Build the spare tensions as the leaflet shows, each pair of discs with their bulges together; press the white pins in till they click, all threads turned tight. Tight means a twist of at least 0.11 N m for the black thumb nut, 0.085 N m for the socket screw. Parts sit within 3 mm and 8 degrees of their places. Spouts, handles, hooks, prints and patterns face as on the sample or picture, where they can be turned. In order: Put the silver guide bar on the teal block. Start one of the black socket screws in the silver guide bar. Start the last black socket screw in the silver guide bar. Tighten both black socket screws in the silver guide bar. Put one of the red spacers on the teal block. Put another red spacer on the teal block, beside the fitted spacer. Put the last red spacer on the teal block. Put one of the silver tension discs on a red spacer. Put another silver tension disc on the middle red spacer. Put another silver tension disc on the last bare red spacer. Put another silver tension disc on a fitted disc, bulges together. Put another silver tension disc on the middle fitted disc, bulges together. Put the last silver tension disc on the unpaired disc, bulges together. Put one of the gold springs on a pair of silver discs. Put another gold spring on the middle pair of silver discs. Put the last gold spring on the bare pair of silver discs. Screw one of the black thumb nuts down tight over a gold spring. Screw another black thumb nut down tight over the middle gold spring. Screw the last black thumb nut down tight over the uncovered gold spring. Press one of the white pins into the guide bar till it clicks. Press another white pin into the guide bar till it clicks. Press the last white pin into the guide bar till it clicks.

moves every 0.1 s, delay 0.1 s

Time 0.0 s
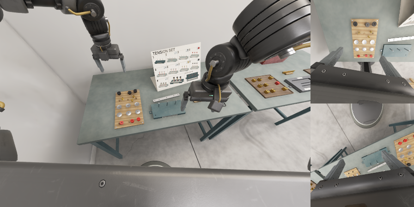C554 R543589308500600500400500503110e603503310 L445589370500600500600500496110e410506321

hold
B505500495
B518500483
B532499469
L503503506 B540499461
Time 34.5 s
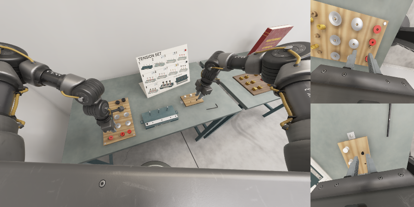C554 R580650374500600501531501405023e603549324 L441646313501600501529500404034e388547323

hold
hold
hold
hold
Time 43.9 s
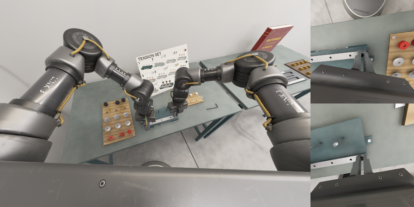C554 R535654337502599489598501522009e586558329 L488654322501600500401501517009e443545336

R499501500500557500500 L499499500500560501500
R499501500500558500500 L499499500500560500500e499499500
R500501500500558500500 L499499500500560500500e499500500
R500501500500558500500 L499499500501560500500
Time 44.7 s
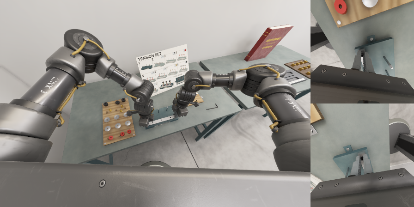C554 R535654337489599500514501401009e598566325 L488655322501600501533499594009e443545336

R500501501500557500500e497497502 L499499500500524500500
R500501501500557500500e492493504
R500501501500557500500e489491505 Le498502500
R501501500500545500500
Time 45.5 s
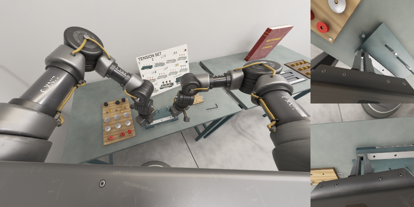C554 R535654337496599510411501455009e594564327 L488655322501600500570499572009e444544336

R500501500500499500510 L499499501500500501510
R500501500500499500509 L499499501500500501509
hold
R500501500
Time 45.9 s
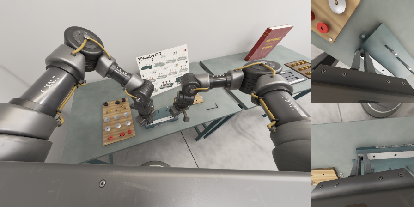C554 R535654337496599510411501455011e594564327 L488654322500600500570500572019e444544336

hold
hold
R500501500500487500500 L500500500500488500500
R500501500499464500500e506494499 L500500500500466500500
R501501500499447500500 L500500500500450500500
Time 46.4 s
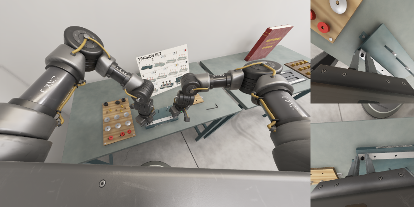C554 R535654337495599510414501450018e594564326 L488654322500600500565500576018e444544336

R501500500499442500500 L500500500501445500500
R501500500499442500500 L500500500501445500500
R500500500498442500500e494489503 L500500500500445500500
R500500500498441501500 L500500500500444499500
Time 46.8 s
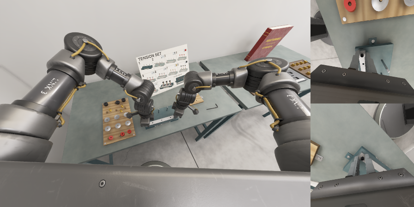C554 R535654337490600502476499403018e596561326 L488654322500600501495499600018e441548336

R499500500498441501500e487487505 L499500500501444500500e498507501
R499500500498441502500 L500500500501444500500
R499500500498442502500 L501500500500445500500
R500500500498442502500e477485506 L500500500500445500500e498509500
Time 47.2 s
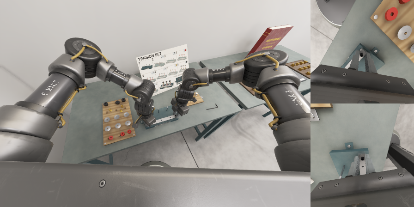C554 R535654337492599491557497418018e592555328 L488654322499600501424498565018e440552336

R500500500498441502500 L499500500500444500500
R499499500498442502500 L499500500501445500500
R499499500498442502500 L499500500501444500500e497506500
R500499500498442503500 L500499500501445500500
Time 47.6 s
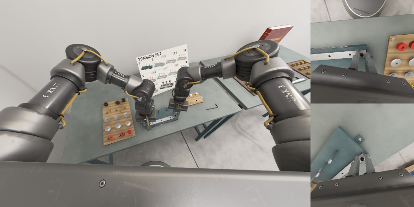C554 R535654337500599484599498489018e582550330 L488655322498600500400498490018e438556336

R501500499497442503500e480492502 L501499500500444500500
R500500499497441503500 L501500500500444500500e498503500
R500500500497442503500e486497501 L500501500501445500500e502498500
R500499500497441504500 L500500500501444500500
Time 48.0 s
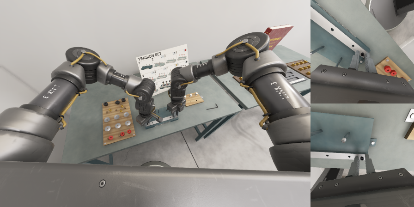C554 R535654337510598485575503566018e572545331 L488654322498600500438498421018e437558336

R500499500497442504500e497501500 L500499500500444500500e497505499
R500500500497442504500 L500500499500456500500
R500500499496442504500e500499500 L500500500500478500500
R500499500496442505500e505497500 L500500500500494500500
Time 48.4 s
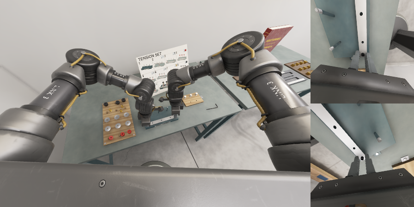C554 R535654337515599491499509600018e569545331 L488654322498600499508499400018e436559336

R500499500496442505500e511500500
R501500500498455504500e511501500
R501501499499477502500
hold
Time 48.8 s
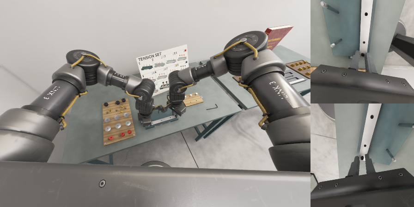C554 R535654337513599498429511570018e572545331 L488655322498600499514499401018e436560336

R499500500
L499500500
hold
R500500500500500500482 L500500500500500500482
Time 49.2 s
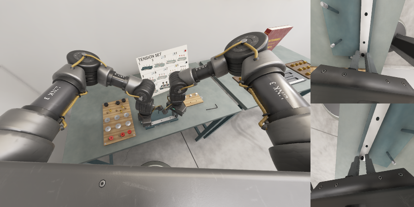C554 R535655337512599498425510565018e573546331 L488655322498600499514499401018e436560336

hold
hold
hold
R500500500500504500500 L499500501501504500500
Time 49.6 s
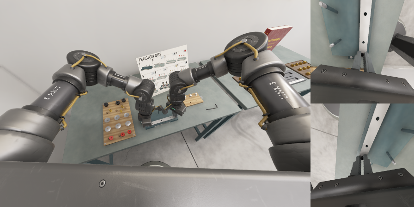C554 R535655337512599498425510565009e572546331 L488655322498600499514499401009e436560336

R500500500500524500500 L500500501501524500500
R500500500499546501500 L500500501501545500500
R500500500499557502500 L500500501501557500500
R500500500500558501500 L500500501501559501500e506488501
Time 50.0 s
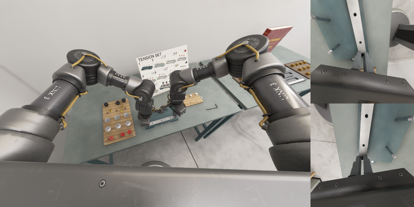C554 R535655337510599494451510587009e575548331 L488655322498600500481499402009e437559336

R500500500499559501500 L500500501501560501500
R500500500499560501500 L500500501501559500500
R500500500498560501500 L499500500501559500500e504489500
R500500500498558501500 L499500500501558501500
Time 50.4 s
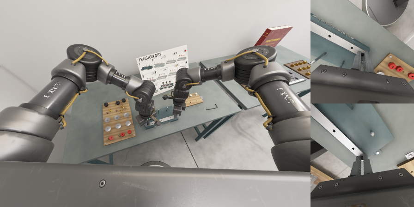C554 R535655337500599489533511594009e585555330 L488655322499600502413500451009e439555336

R500500500498558502500e526513492 L499500500501558501500
R500500500497559502500 L499500500500559501500
R500500500496559502500 L499500500500559501500
R500500500496559502500 L499500500501560501500e505490500
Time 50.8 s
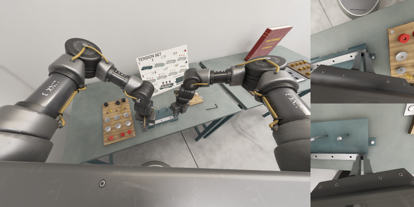C554 R535655337488599491592514536009e596561326 L488655322501600503405500532009e440551336

R500500500497559502500 L499500500501559501500
R500500500496560502500 L499500500501559501500
R500500500495559502500 L498500500501559501500
R501500500495558502500e505510497 L498500500501559501500e498498501
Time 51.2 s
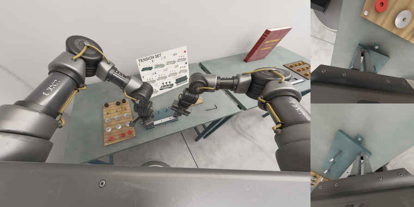C554 R535657337481598501586517453009e603569322 L488657322503600502463499593009e441549336

R501500500495560502500 L498500501501559501500
R500500500495560502500 L498500501501559501500
R500500500495559502500e493505502 L498500501502559501500e499500501
R500500500495558502500e488495506 L499500501502559501500
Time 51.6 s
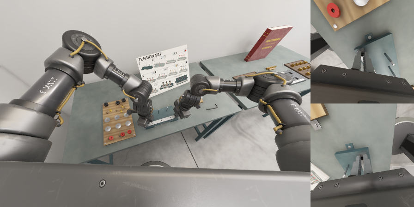C554 R535655337483598510520513403009e605571321 L489655322504600500546498589009e441546336

R500500500494558502500e485485509 L499500501502558501500e502497500
R500500500494559502500e483484510 L499500501501554501500
R500500500493559502500e482483510 L499500501501535501500
R500500500493555502500
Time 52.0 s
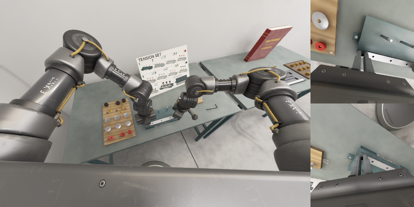C554 R535655337490599514440505420008e599568324 L488656322503600500597497526009e442545336

R500500500496536502500
R500500500499514501500 L499500501500500500500
hold
hold
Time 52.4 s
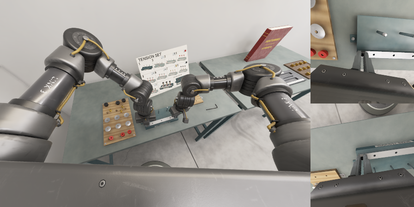C554 R535655337495599512407500462008e595566326 L488656322503600499599497513009e442545336

R500500500500500500510 L499500501500500500510
R500500500500500500509 L499500501501500500509
hold
L500500500500499500500
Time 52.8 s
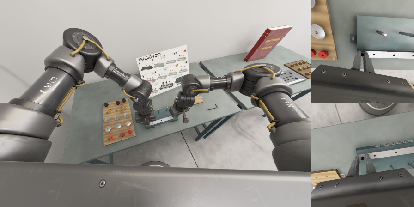C554 R535655337495599512407500462017e595566326 L488656322503600500599497513016e442545336

R500500500500496500500 L500500500500495500500
R500500500499476500500 L501500500500476500500
R500500500499454500500e507491499 L500500500500454500500
R500499500498443500500 L500500500500443500500
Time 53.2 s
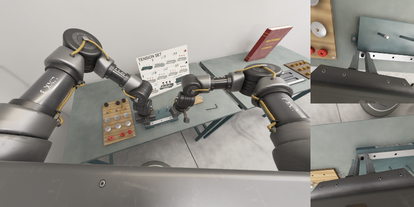C554 R535655337494599510413500450017e596566326 L488656322503600500596497527018e442546336

R500499500498441500500 L500500499500441500500
R500500500498440501500 L500499500500440500500e500508500
R500500500498439501500e494490503 L500500500501440500500
R499500499498440502500 L500500500501440500500
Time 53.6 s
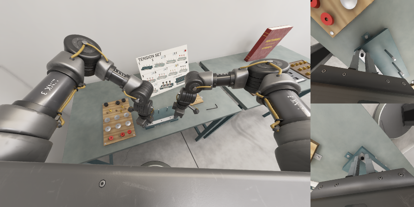C554 R535654337489599500480497402017e598561326 L488655322501600502544498590018e440549336

R499499500498441502500e483484506 L500500500501441500500
R500500499498440502500 L499500500501441500500
R499499500498440502500 L500500500501440500500
R500500500498441502500 L500500500501440499500
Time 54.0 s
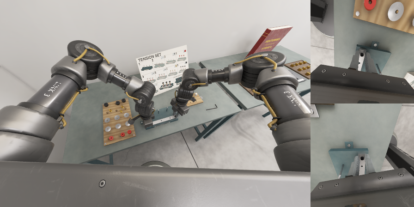C554 R535655337492599487562495422017e591557328 L488656322498600504460496592018e441554336

R500500501498441503500 L500500499501441499500e498507500
R500500500497441503500e470484506 L500499500501441500500
R500499499497440503500 L500499500501440500500
R500499500497440504500e476490502 L500500499501440500500e502504499
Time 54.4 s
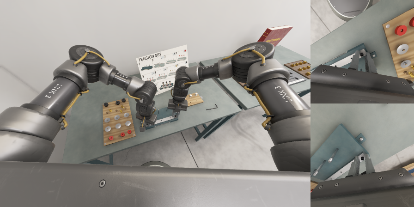C554 R535655337502598481600497496017e579551331 L488655322496600503404496529018e440557336

R500500500497441504500 L500500499501441500500e502498500
R500500500497440504500e484499501 L501500500501440500500
R500499500497441504500 L500500500501441500500e496504500
R500500499496441505500e492497500 L500500500501440500500e500498500
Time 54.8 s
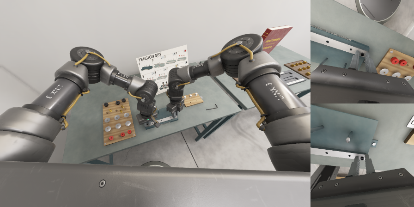C554 R535655337513598483568503574017e570547331 L488655322495600500416496446018e440558336

R500499500496440505500e496496500 L500499500502440500500e500498500
R500500499496440506500e501497500 L500499500502440500500
R501500500496441506500e505498500 L500500499502445499500
R501500500496442506500e509498500 L500500500501465500500
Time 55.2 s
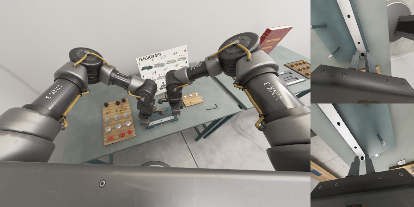C554 R535655337517598492487511599017e568546331 L488655322496600498487498401018e439559336

R500501500496445505500e511500500
R500500500498465503500 L500500500500498500500
R500500500499486501500 L500500500
hold
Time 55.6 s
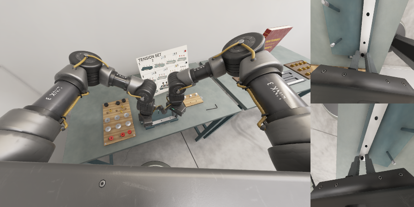C554 R535655337514599498425512565017e571546331 L488656322496600498518499402018e437561336

hold
R500500500500501500483 L500500500500500500482
hold
hold
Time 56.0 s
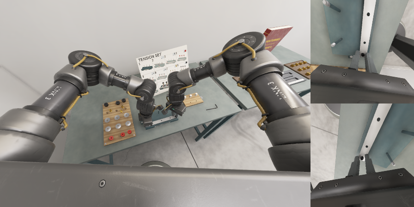C554 R535655337514599498423512563017e571546331 L488655322496600498518499402016e438560336

L500500501
R500500500500504500500 L500500501500504500500
R500500500500524501500 L500500501500524500500
R500500500500546502500 L500500501501546500500e505490501
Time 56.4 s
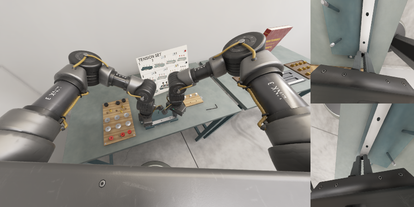C554 R535655337513599498425511565008e571546331 L488656322496600498516498401009e438561336

R500500500499557502500 L500500501501557500500
R500500500499559502500 L500500501501560500500
R500500500498559501500 L500500501501560500500e505490500
R500500500498560501500 L500500501501560500500
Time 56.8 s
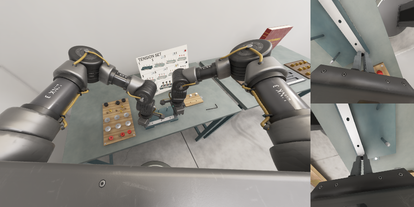C554 R535655337506599490488511599008e579551331 L488655322496600501446499416009e440557336

R500500500498559501500 L500500500501559500500
R500500500498560502500 L500500500501560500500e500490501
R500500500497559502500 L500500500501560500500
R500500500496558502500 L500500500502559500500
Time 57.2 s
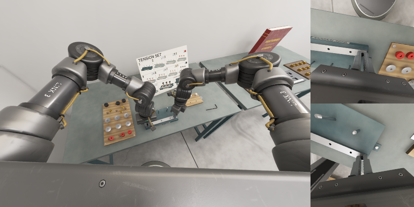C554 R535655337493599488568514572008e591559328 L488656322499600504401500488009e441553336

R500500500496559502500e525513490 L499500500502559500500e498491501
R500500500496560502500 L499500500501560500500
R500500500496559502500 L499500500501559501500
R500500500495559502500 L499500500502559501500e501490500
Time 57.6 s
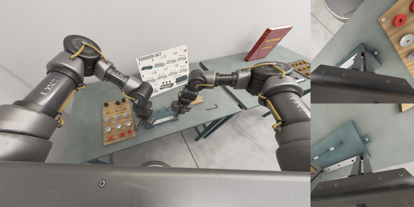C554 R535655337482598495598518495008e601564324 L488655322504600505426500568009e439549336

R500500500495559503500 L499500500502559501500
R500500500495559503500 L499500500502559501500e496500500
R500500500495560502500 L499500500502560501500
R500500500494559502500e498509500 L499500500502559501500
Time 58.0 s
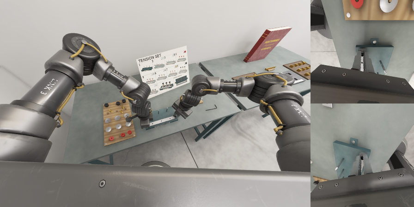C554 R535656337479598506559518421008e606571320 L488657322506600503503497600009e439548336

R500501500494559503500 L499500500502560501500e498502500
R500501500494559503500e489496506 L499500501503560501500
R500501500493559502500e485487510 L499500501503560501500
R500501500493559502500e479483512 L499500501503555501500
